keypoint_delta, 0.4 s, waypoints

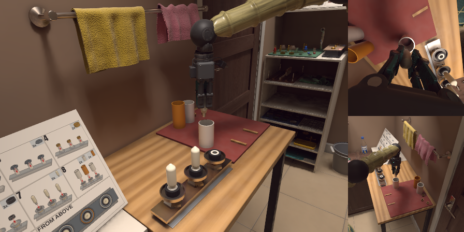R 90 293 768, 0 100 1, 9 1 -100, 21. Camera 1315, -2 41 91, 100 6 0

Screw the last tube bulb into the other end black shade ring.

R505504426484499482518499515
